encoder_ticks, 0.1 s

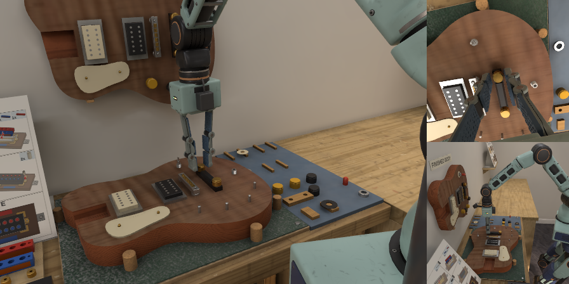R joints -31 37 -8 93 6 50 -2, 511 231 94, 1 0 -100, 39 -92 0, 26. Torso joints 391. Base. Camera -209 281 412, 93 -11 -36, -13 -99 -5
1692,2469,1962,3112,2113,2612,2028,26,391,0,0,2048

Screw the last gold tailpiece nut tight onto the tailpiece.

1732,2465,2016,3115,2072,2609,1774,26,391,0,0,2048
